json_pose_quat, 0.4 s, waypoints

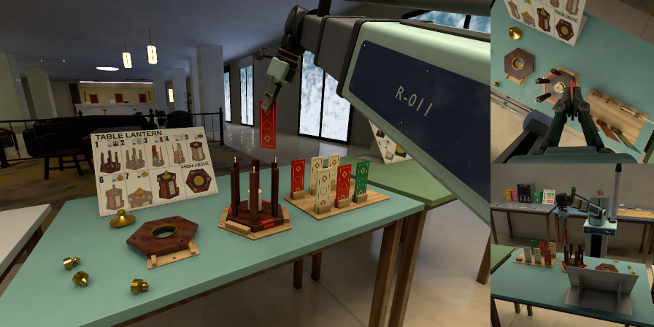R 724 -166 354, 40 21 -89, 48 -88 0, 3. Camera 102 209 365, 87 -42 -26, -43 -90 -2
{"arm": {"position": [0.724, -0.166, 0.354], "rotation": [0.055, -0.943, -0.240, -0.224], "gripper": 0.003}}

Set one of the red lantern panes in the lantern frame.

{"arm": {"position": [0.723, -0.159, 0.332], "rotation": [0.061, -0.939, -0.252, -0.224], "gripper": 0.000}}
